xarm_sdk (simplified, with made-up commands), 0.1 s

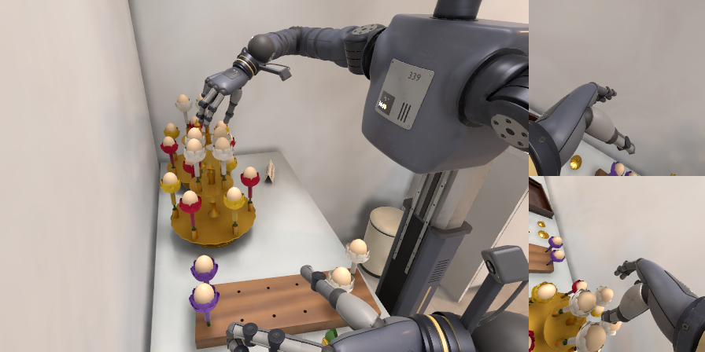R 473 -219 404, 39 0 -92, 68 67 29, 77, tips 15 1 125, 24 93 125, 7 93 125, -10 40 66, -21 39 59. L 479 322 407, 54 -83 -16, -84 -53 -10, 96, tips 15 12 123, 21 -106 124, 4 -106 125, -13 -107 122, -28 -104 102. Base. Camera 554 507 691, -24 -81 -53, -96 26 3
right.set_servo_cartesian([473.4, -219.4, 403.9, 162.5, 15.0, 129.7])
right.set_gripper_position(686)
right.move_thumb(15.3, 0.5, 124.7)
right.move_index(24.2, 92.8, 125.3)
right.move_middle(6.5, 93.1, 125.4)
right.move_ring(-9.5, 40.1, 65.9)
right.move_little(-21.4, 38.9, 59.4)
left.set_servo_cartesian([478.5, 322.5, 407.2, -146.6, -79.2, -90.6])
left.set_gripper_position(850)
left.move_thumb(15.0, 12.0, 123.1)
left.move_index(21.1, -105.6, 124.2)
left.move_middle(4.0, -106.2, 125.3)
left.move_ring(-12.6, -106.9, 121.5)
left.move_little(-28.1, -104.4, 102.2)
base.move(0.0, 0.0, 0.0)

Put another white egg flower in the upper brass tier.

right.set_servo_cartesian([460.0, -173.5, 390.8, 162.5, 15.5, 139.2])
right.set_gripper_position(689)
right.move_thumb(15.2, 0.6, 124.7)
right.move_index(24.1, 92.9, 125.2)
right.move_middle(6.6, 93.2, 125.4)
right.move_ring(-9.6, 40.0, 65.9)
right.move_little(-20.7, 38.9, 59.2)
left.set_servo_cartesian([478.7, 322.4, 407.1, -146.6, -79.3, -90.7])
base.move(-0.1, -0.1, 0.0)
